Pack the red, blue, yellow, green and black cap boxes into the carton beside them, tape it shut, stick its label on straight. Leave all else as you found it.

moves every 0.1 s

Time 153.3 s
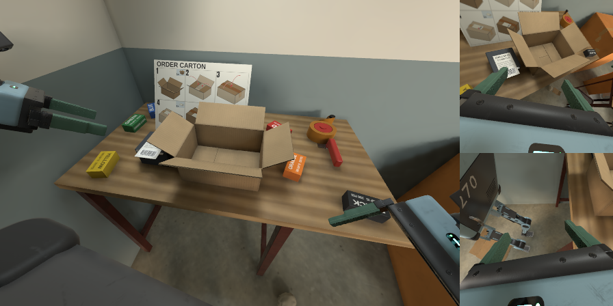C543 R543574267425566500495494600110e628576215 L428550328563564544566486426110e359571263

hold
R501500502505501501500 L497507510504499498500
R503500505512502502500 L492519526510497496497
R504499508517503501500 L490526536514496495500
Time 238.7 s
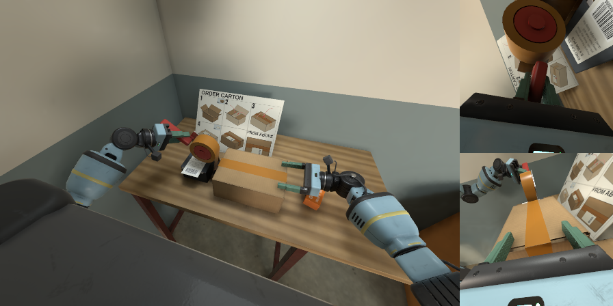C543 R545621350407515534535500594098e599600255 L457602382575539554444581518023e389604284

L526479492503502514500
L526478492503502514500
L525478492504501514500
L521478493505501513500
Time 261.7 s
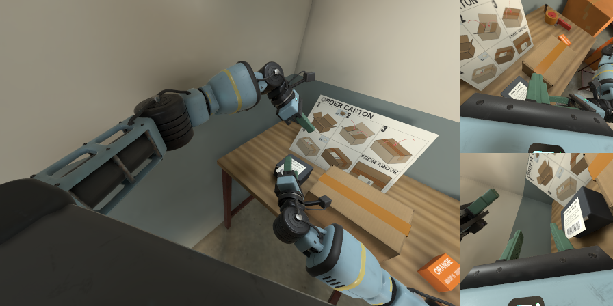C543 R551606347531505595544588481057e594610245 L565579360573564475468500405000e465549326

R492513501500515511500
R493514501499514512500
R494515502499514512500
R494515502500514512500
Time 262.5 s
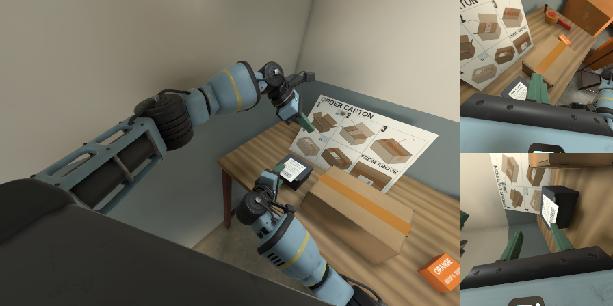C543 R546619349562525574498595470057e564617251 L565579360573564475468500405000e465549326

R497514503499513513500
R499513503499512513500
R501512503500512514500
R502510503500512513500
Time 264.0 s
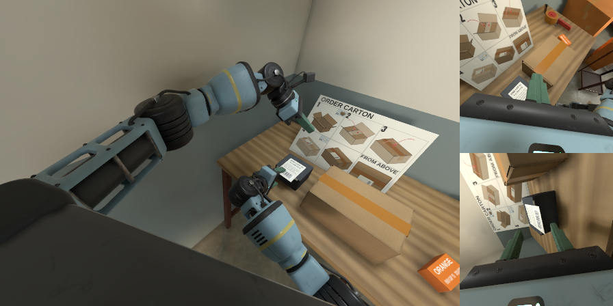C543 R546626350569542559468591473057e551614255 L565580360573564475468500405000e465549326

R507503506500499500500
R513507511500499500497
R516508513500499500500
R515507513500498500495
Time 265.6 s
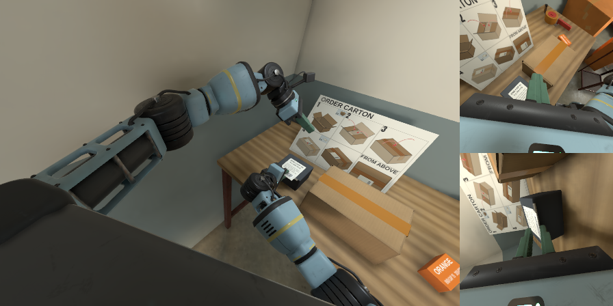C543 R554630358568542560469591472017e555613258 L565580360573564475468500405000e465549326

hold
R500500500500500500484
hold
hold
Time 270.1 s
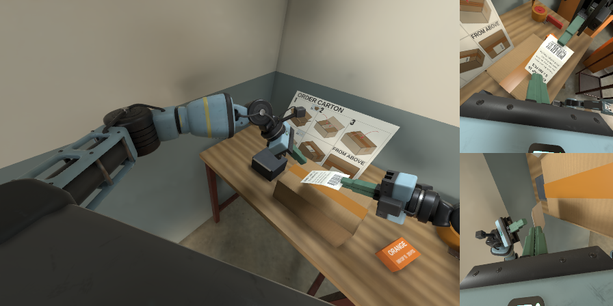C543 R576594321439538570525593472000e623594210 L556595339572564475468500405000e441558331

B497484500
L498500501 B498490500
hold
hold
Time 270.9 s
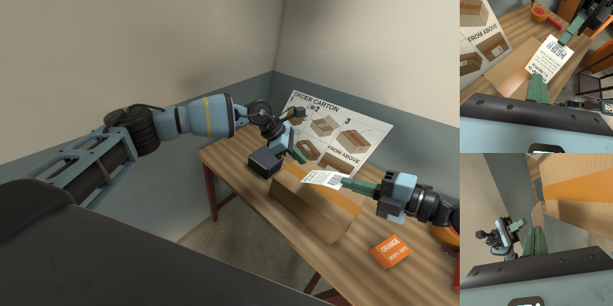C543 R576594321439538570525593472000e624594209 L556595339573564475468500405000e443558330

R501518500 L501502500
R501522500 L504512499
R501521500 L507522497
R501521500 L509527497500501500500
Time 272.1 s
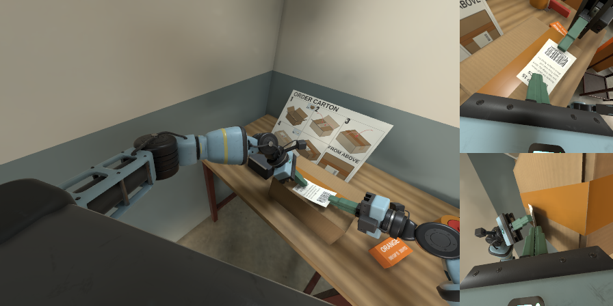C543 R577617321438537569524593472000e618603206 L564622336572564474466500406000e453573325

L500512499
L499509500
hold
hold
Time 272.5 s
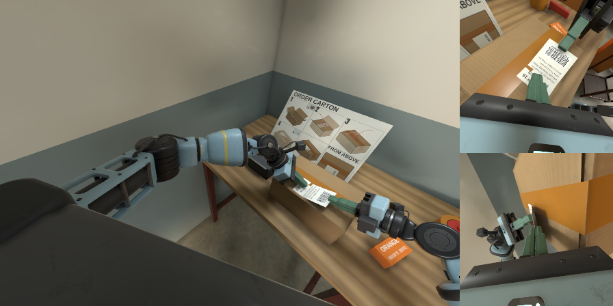C543 R577617321438537570524593472000e618603206 L565622337573563474466500406000e454574325

hold
R500499500500500500515
hold
hold
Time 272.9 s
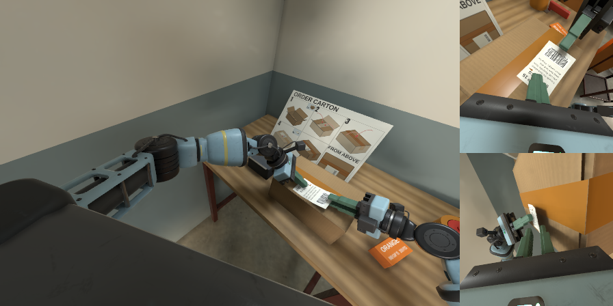C543 R577617321438537569524593472015e618603206 L565622337573563474466500406000e454574324

hold
R502499500
R507496495
R513492488
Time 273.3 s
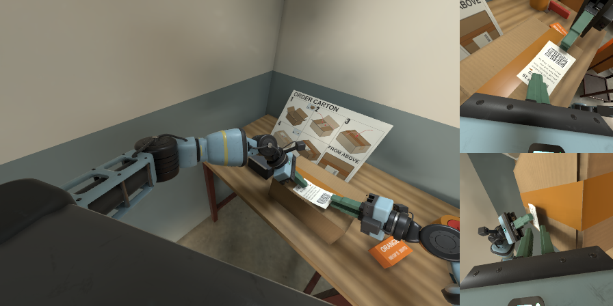C543 R578617320439537570524593472015e619602205 L565622337573563474466500406000e454574324

R516489483
R517487482500499500512
R519481481
R520473480500500500521
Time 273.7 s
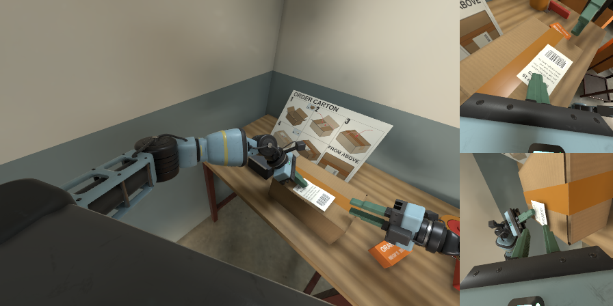C543 R586610311438537569525593472027e623596197 L565622337573563474466500406000e454574325

R521469479
R519470480
R511481488
R504493497
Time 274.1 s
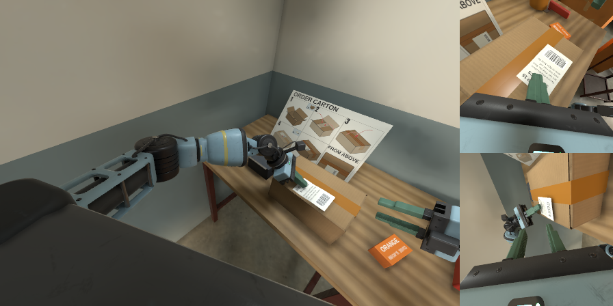C543 R593599303438537569525593472040e627587189 L565622337573563474466500406000e454574325

R501500501
hold
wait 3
R501501502
Re502497501
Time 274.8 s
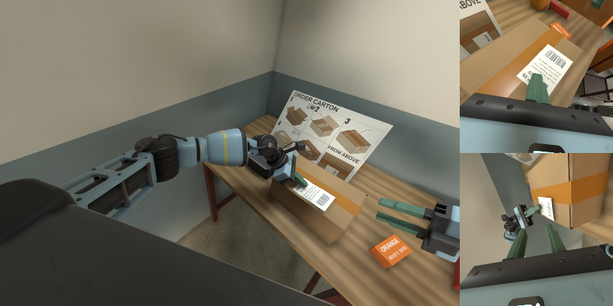C543 R593599303438537569524593472040e627587189 L565622337573563474466500406000e454574325

hold
hold
L505499493
L512491485
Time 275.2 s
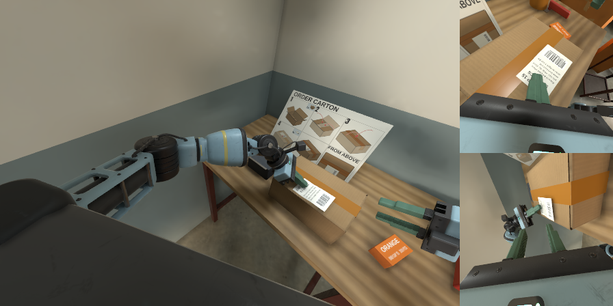C543 R593599303438537569524593472040e627586188 L565622335573564474466500406000e454574324

L524489474
L529495466
L522508473
L511516489
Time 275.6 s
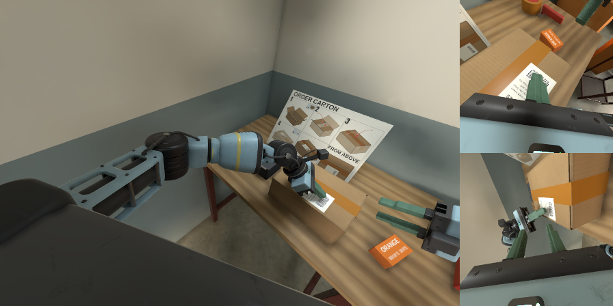C543 R593598303438537569524593472040e627586188 L575620323572564474466500406000e461571323

L507513504
L506506513
L497506520
L485506524
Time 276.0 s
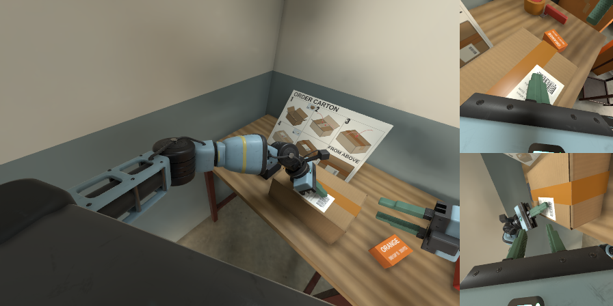C543 R593599303438537569524593472040e627586189 L577622328573563474466500406000e465574321

L478506526
L476506524
L474506515
L474506503
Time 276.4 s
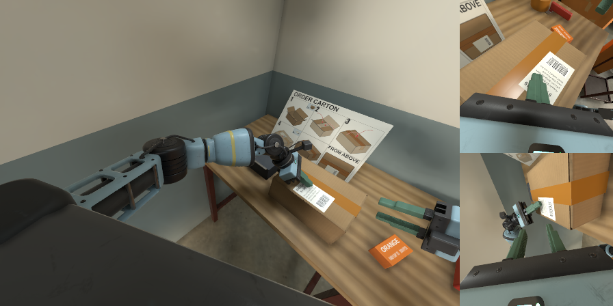C543 R593599303438537569524593472040e627586188 L568622337573563474466500406000e457574323

L482505488
L493505478e487495504
L506505474
L516505474
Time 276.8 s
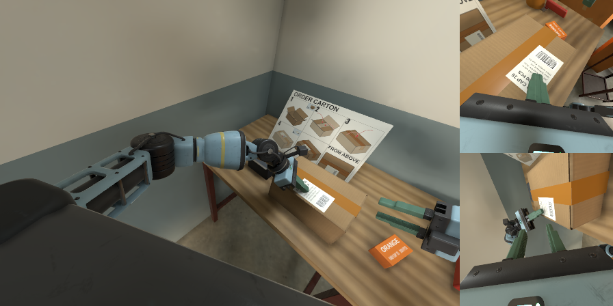C543 R593599303438537569524593472040e627586188 L564622331573563474466500406000e452573325

L520505474
L519503475
L515495480
L510486488501500501500
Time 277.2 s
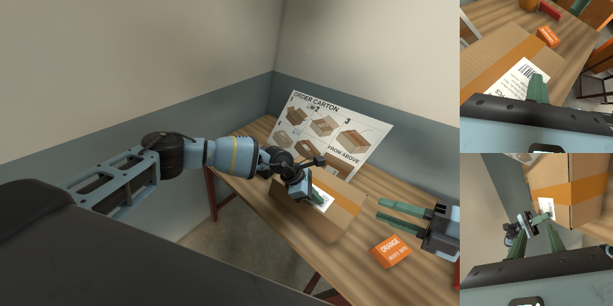C543 R593599303438537569524593472040e627586188 L573621319572564474466500406000e458571324

L505486494
L501494498
hold
hold
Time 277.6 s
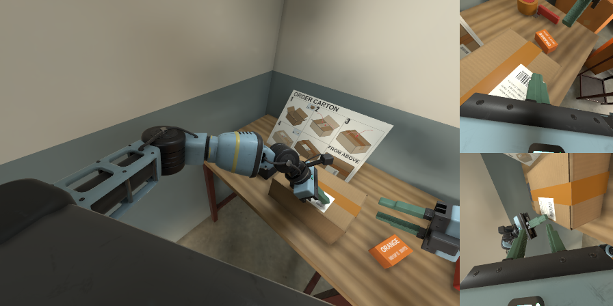C543 R593599303438537569524593472040e627586188 L574617318572565474466500406000e459568325

R505486495500500500515 L494488502500500500517
R509471490500500500530 L488475504500500500535
R510465488 L485469506
R509469489 L485472505499500500540
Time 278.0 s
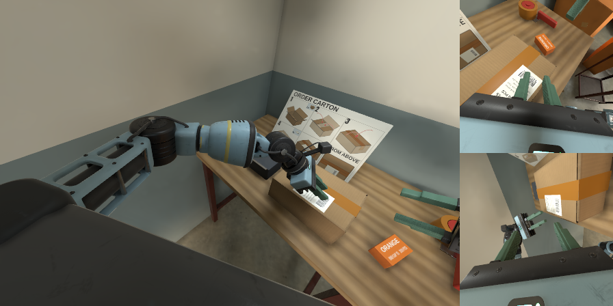C543 R596588300438537569525593472070e629581185 L570609320572565475466501406026e454563327

R506481494 L486471505499500500527
R502493498 L486470505500500500530
L486471505
L487473505
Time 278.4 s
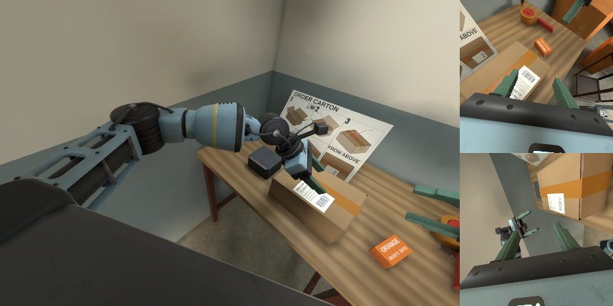C543 R598583298438537569525593472070e630578184 L563594322572564475466500406070e447556330

L492483503
hold
hold
hold
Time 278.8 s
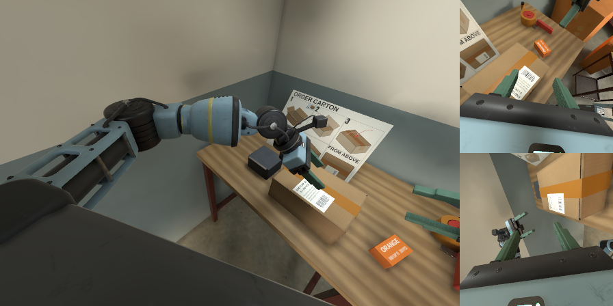C543 R598583298438537569525593472070e630579184 L561591322572564474466500406070e445553330

hold
hold
hold
hold
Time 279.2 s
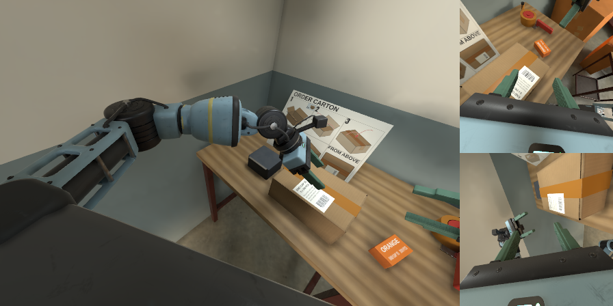C543 R598583298438537569525593472070e630579184 L561591322572564474466500406070e445554330

hold
hold
hold
hold
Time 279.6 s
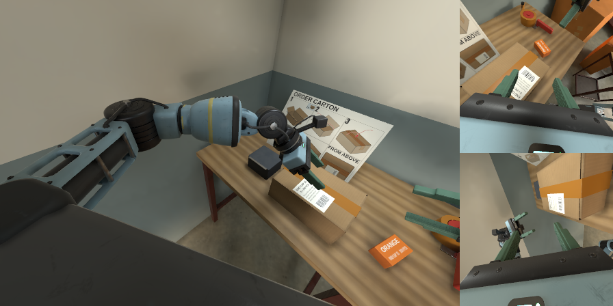C543 R598583298438537569525593472070e630579184 L561591322572564474466500406070e445554330

done
